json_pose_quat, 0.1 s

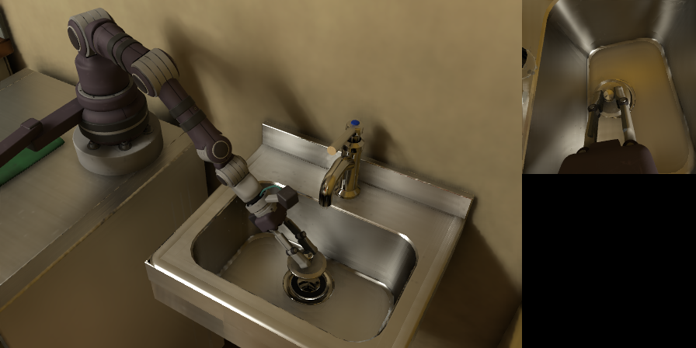R 438 -29 825, 69 8 -72, 11 -99 0, 19. Camera 688 -552 1513, -40 63 -66, 85 53 -1
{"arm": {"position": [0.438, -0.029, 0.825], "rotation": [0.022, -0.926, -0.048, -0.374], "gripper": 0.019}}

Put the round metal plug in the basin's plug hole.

{"arm": {"position": [0.446, -0.031, 0.786], "rotation": [0.015, -0.926, -0.043, -0.375], "gripper": 0.000}}
